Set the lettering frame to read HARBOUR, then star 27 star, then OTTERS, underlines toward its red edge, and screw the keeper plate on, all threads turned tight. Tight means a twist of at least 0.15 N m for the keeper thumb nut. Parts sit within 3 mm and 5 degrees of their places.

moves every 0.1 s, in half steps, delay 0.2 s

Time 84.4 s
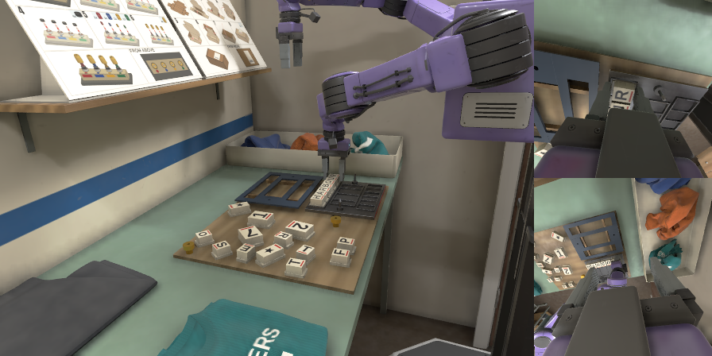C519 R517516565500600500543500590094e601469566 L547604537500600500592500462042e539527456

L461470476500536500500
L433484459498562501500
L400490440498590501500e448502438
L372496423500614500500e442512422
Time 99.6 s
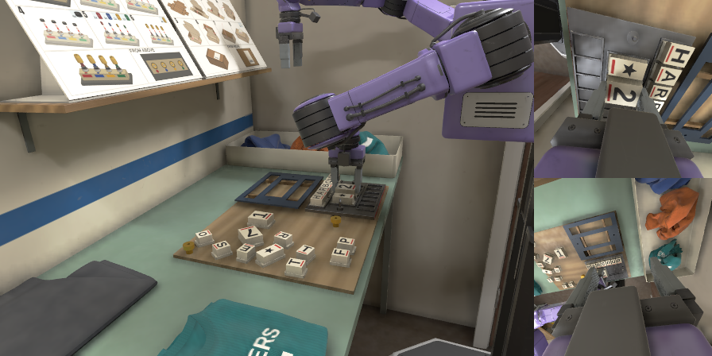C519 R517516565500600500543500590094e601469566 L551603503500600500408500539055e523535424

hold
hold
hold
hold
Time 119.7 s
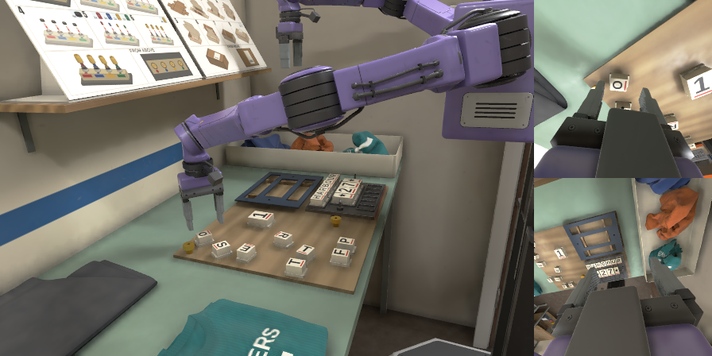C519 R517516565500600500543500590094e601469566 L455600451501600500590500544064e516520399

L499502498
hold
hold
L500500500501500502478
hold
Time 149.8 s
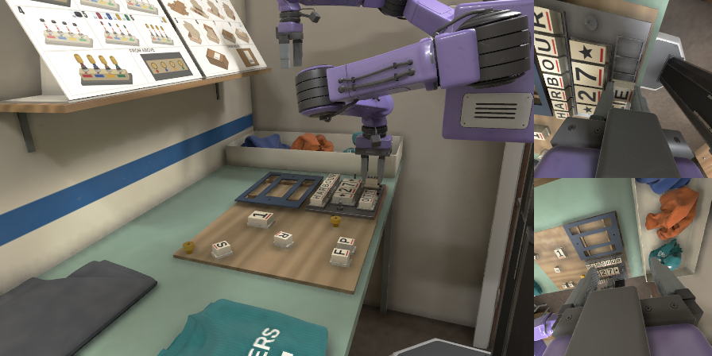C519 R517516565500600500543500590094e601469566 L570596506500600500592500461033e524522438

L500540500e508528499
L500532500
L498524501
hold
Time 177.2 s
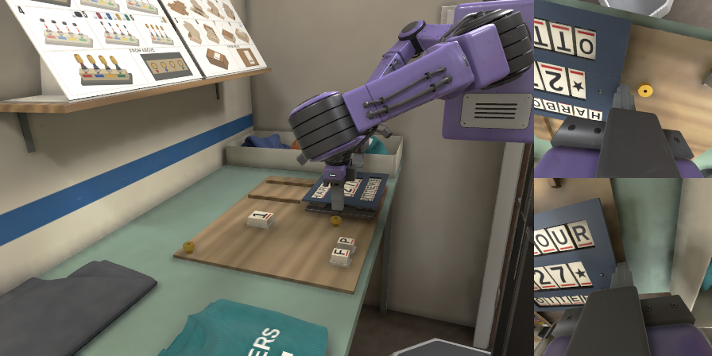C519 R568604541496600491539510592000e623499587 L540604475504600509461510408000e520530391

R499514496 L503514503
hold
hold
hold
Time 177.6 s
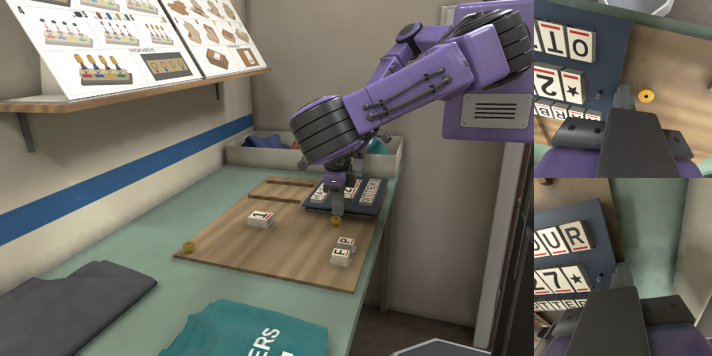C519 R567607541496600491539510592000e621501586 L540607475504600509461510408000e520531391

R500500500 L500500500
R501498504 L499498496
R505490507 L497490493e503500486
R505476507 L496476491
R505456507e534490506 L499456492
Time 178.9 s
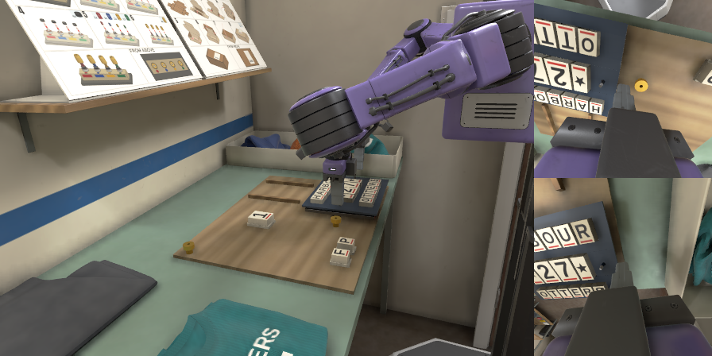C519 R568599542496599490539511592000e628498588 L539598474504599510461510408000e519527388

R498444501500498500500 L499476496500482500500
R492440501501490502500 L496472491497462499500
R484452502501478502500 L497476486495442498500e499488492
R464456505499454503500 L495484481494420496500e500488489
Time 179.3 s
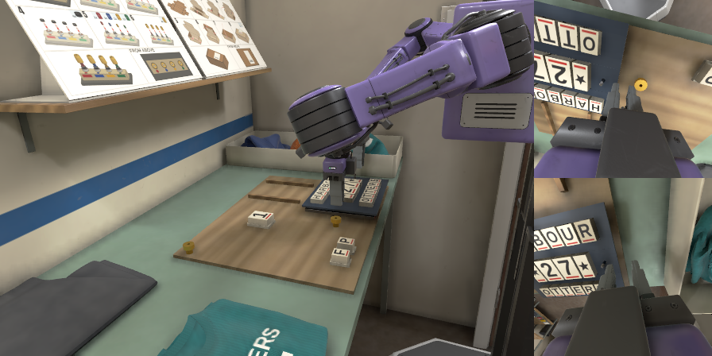C519 R568594542496599490538511592036e631495588 L539596473503599510467510406036e519526387

R442448510499428503500 L493492477492404497500e500490489
R420432516500400504500 L491498476490394497500e498488490
R404420518502380506500e441482486 L493500475489390498500e497490497
R395412521503366507500e433484481 L493508475489398498500
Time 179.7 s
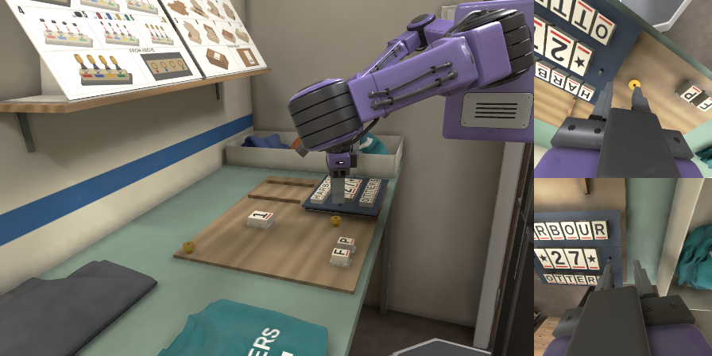C519 R562586544497599489512511599036e627493587 L538594470501600507509507401036e519524386

R390408521503360507500e427486477 L496518478490410497500
R388406522503358507500e423488472 L495530482491432499500
R386406522505358509500e421490468 L498536488494452500500
R386406522507358508500e422492464 L499530492496472500500
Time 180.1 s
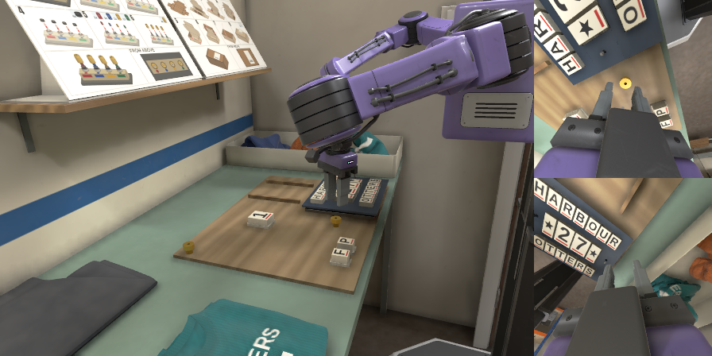C519 R546572547501600490444509582036e616490583 L537595467500600502559502420036e519523386

R386408522508360510500e420496460
R396416521508372510500e429500461
R410428517507388508500e439502464
R433446515507416506500
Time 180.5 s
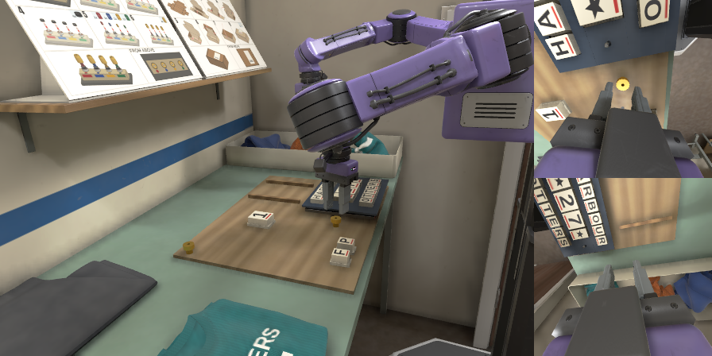C519 R527557551503600495402504520036e604489577 L537600466500600500572500430036e519525386

R453462512507442506500
R475478507504466505500
hold
R496496501
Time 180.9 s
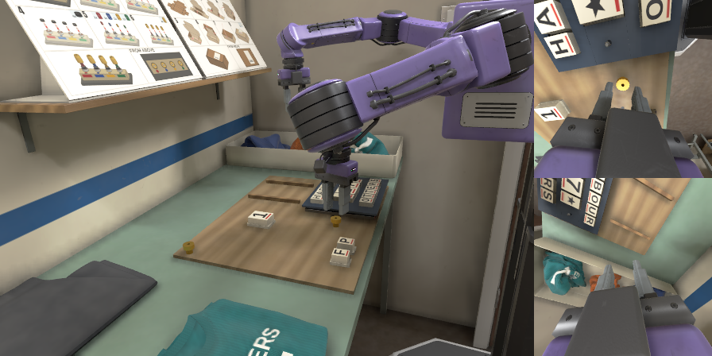C519 R517549553501600499403501475036e598489573 L537600465500600500572500430036e519525386

hold
hold
hold
L500518500
L500534500
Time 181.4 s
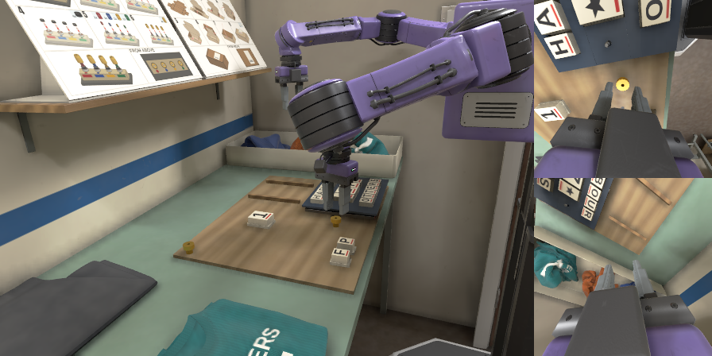C519 R516548553500600500405500470036e597489573 L537600465500600500572500430036e519525386

L500540500
L500536500
L500524500
hold
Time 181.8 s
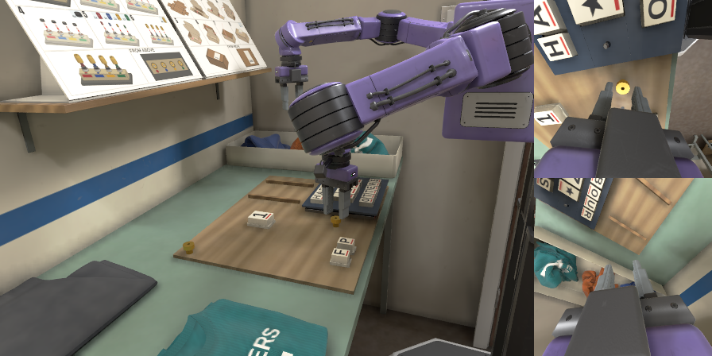C519 R516548553500600500405500470036e598489573 L537604466500600499572499430036e520527387

hold
hold
hold
L500500500500500500479
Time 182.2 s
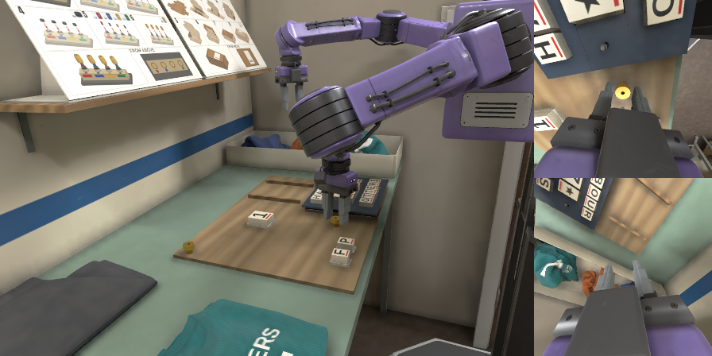C519 R516548553500600500405500470036e598489573 L537607466500600500572500430036e520528387

hold
hold
hold
L500488500
R500500500 L500466500
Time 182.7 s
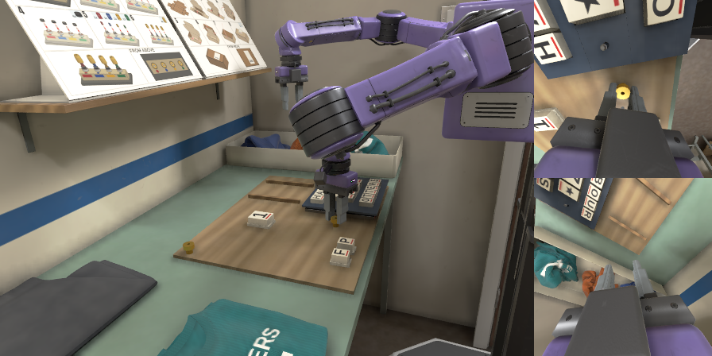C519 R516548553500600500405500470036e598489573 L537607466500600500572500430024e520528387

L500446500e495478491
L500432500
L505436507500496500500
L509450518500490500500
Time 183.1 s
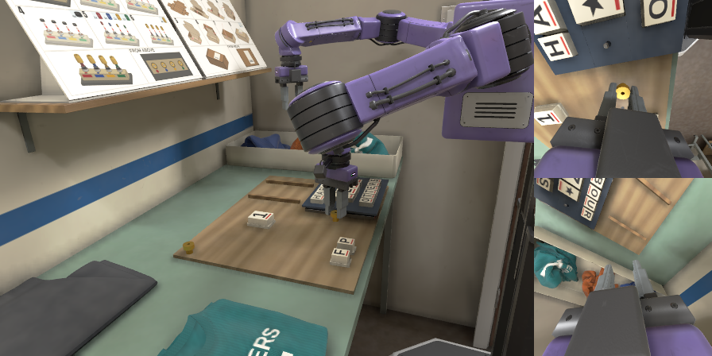C519 R516548553500600500405500470036e597489573 L537600466500600500572500430024e519525386

L518466542500478500500
L528478573500462500500e484496581
L542486608500444500500e487504621
L554492640500428500500e494508652
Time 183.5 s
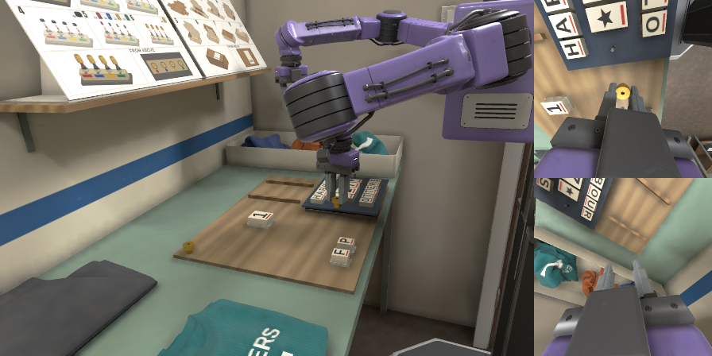C519 R516548553500600500405500470036e597489573 L539593471500600500579500438024e517521392

L564496660500416500500e509502679
L570498670502410499500e526500683
L572498676503408501500e545496682
L572498676503406501500e563496675
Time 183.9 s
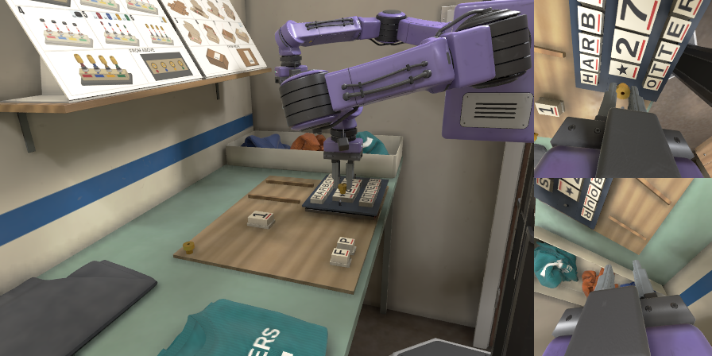C519 R516548553500600500405500470036e597489573 L548593494500600499597500476024e517522418

L569498668503410501500e577496661
L563500652503420501500e583498637
L549504622504434500500e578506607
L536508589504452500500
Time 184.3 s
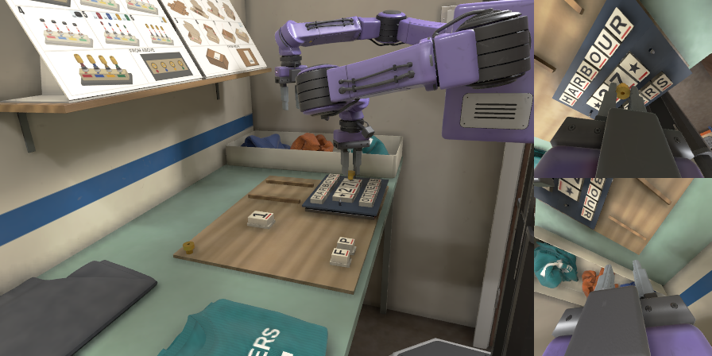C519 R516548553500600500405500470036e597489573 L559593521500600498597500524024e528521445

L522508556504470500500
L511506528503484501500
hold
hold
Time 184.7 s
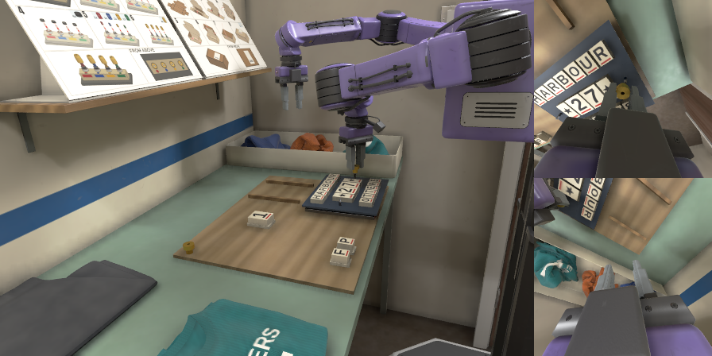C519 R516548553500600500405500470036e597489573 L563594532500600500590500544024e536522454

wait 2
L500504500
L500508500
L500514500
L500516500
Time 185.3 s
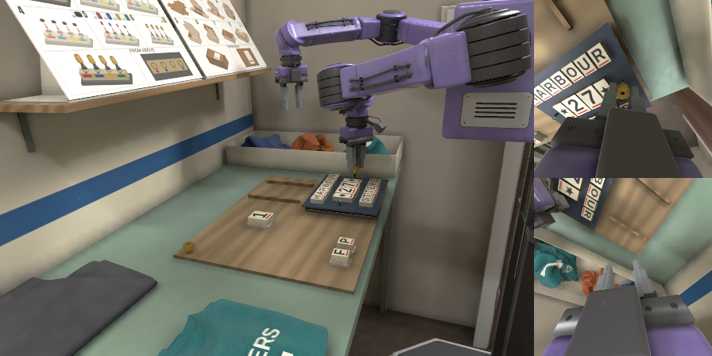C519 R516548553500600500405500470036e597489573 L564594533500600500589500545024e537522455

hold
hold
L500502500
hold
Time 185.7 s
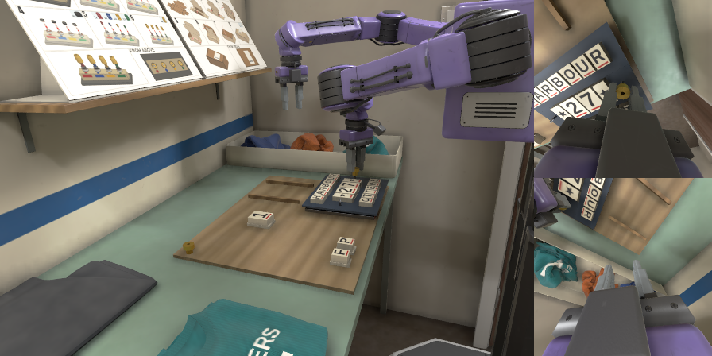C519 R516548553500600500405500470036e597489573 L563597533500600500589500545024e537523455

hold
L500502500500510500500
L500504500500528500500
L502506499500564500500e503518497
L502508499500600500500
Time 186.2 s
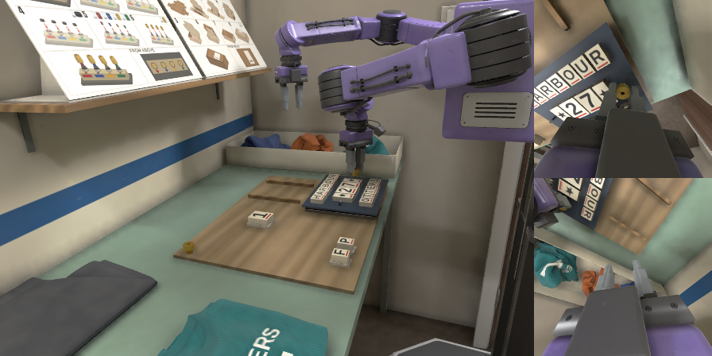C519 R516548553500600500405500470036e597489573 L563597533500600500590500543024e538523455

L499508498500626500500e504528494
L499506498500638500500e504526494
L499508498500640500500
L500510500500630500500e505522496
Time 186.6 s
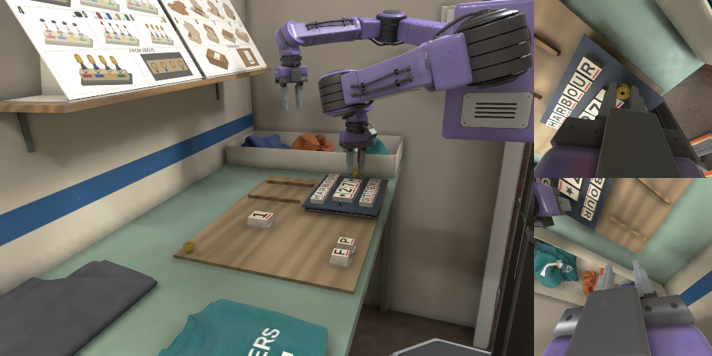C519 R516548553500600500405500470036e597489573 L564598533500600500600500492024e538527454

L500508500500594500500
L500506500
hold
L500502500
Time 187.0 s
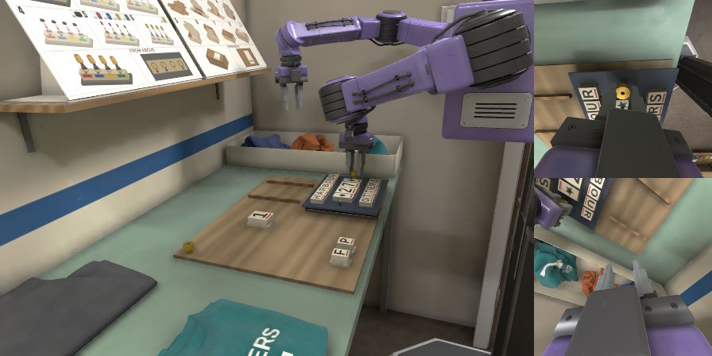C519 R516548553500600500405500470036e597489573 L564599533500600500574500433024e539530454

hold
hold
hold
L500502500500500500512
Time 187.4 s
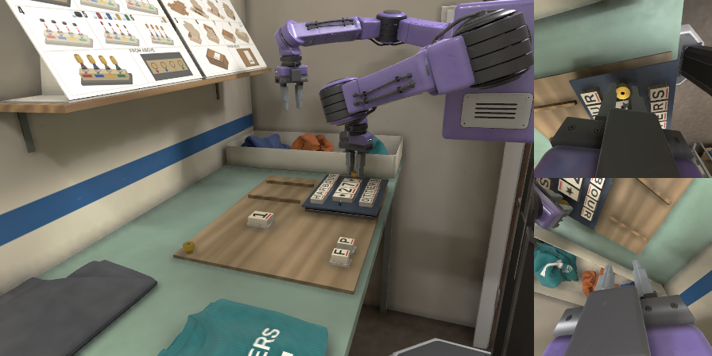C519 R516548553500600500405500470036e597489573 L563599533500600500571500429024e539530454

hold
L500502500
hold
L500490500
L500470500
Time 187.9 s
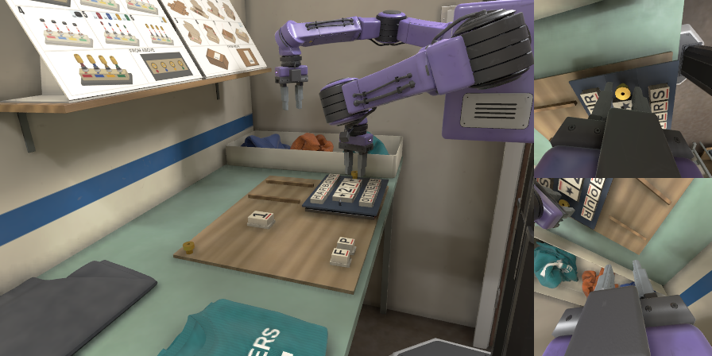C519 R516548553500600500405500470036e597489573 L563600533500600500571500429036e539530454

L494460496
L487468488500496500500e482486488
L468480472500490500500e470492471
L444490455500482500500e458498452
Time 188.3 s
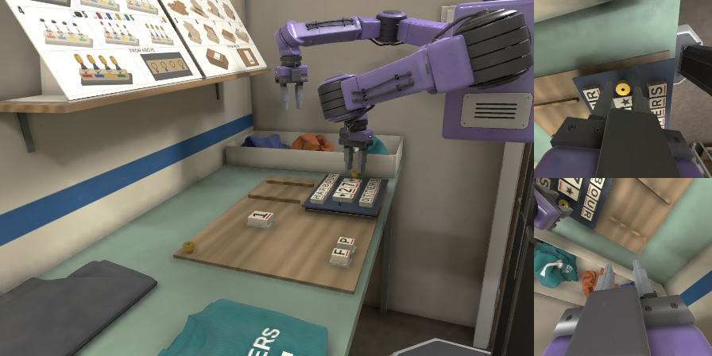C519 R516548553500600500405500470036e597489573 L563595532500600500571500429036e537527453

L417494434500474500500e440492429
L392498415500466500500e432490408
L376500402500460500500e430486392
L369500394497458499500e438488383
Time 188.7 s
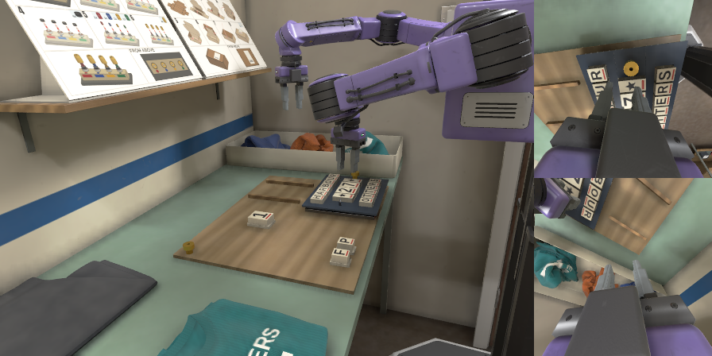C519 R516548553500600500405500470036e598489573 L552594523500600501579501439036e529526443

L366500391497456499500e448490381
L365498389497456499500e458490379
L365500389498456501500e467488382
L363500390500456500500e475486392
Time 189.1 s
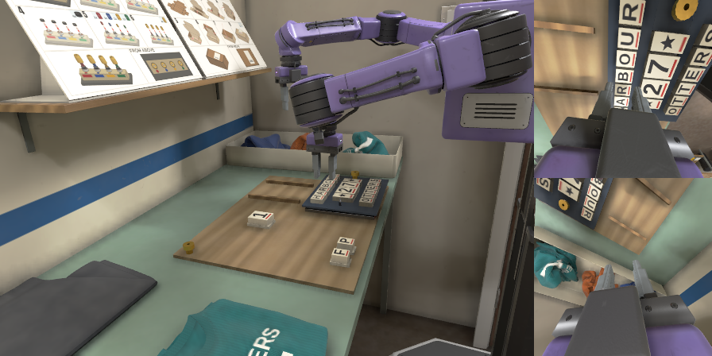C519 R516548553500600500405500470036e598489573 L531594507500600500591500459036e520525425

L364500392500456500500e483484395
L364500392500456500500e490486403
L366500391498456501500e496488412
L366500391498456501500e501490420
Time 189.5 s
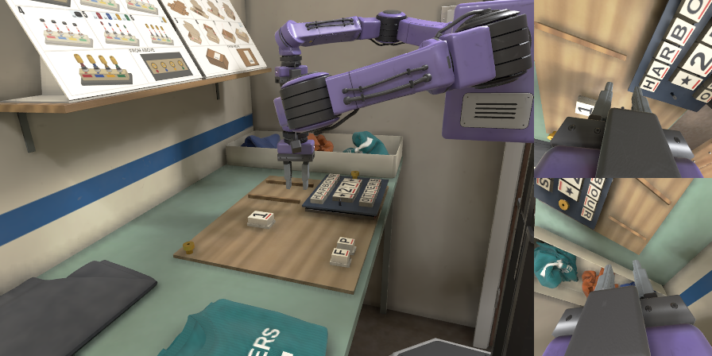C519 R516548553500600500405500470036e598489573 L509594490500600501598500482036e516523407

L365500389498458501500e503492430
L365498389500458500500e505492440
L365500389500456500500e504492454
L366500391500456500500e505496464
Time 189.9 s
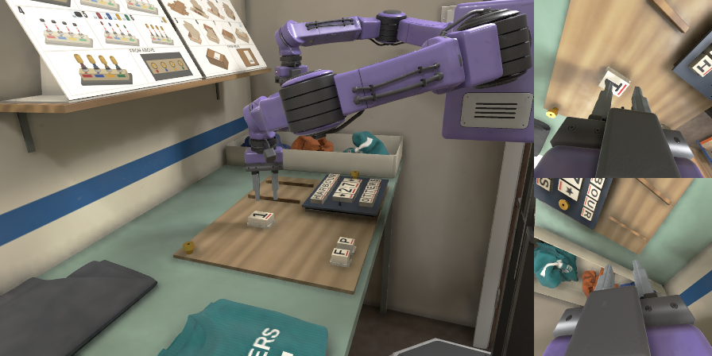C519 R516548553500600500405500470036e598489573 L488594473500600500600500505036e516521396

L364500392500456500500e503498480
L364498392499456503500e501498491
L372504397499458503500e498500507
L385510407499464503500e497504520
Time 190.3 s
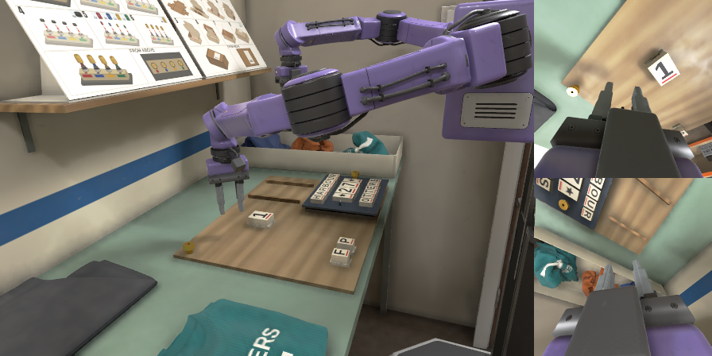C519 R516548553500600500405500470036e598489573 L466594455501600500596499529036e517521391

L408522424501470502500
L433534444501478502500
L459534466499486503500
L478524483
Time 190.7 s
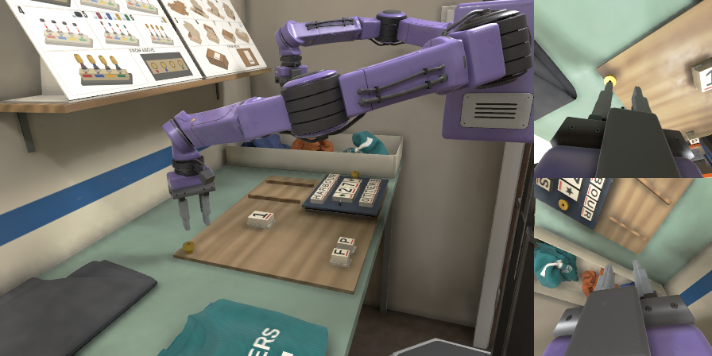C519 R516548553500600500405500470036e598489573 L450597442501600501589499546036e517522395

L492512495498498501500
hold
hold
hold
